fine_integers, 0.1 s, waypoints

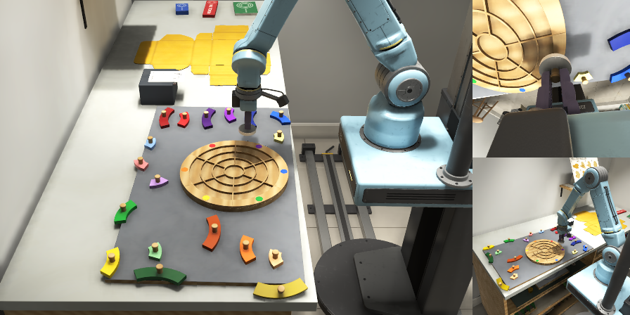R 456 25 107, 1 0 -100, 0 -100 0, 12. Base. Camera 462 1224 859, 2 -81 -58, -100 -2 0
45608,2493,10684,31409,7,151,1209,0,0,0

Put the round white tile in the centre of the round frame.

48392,12555,9684,31416,3,2,47,-5,-4,-1
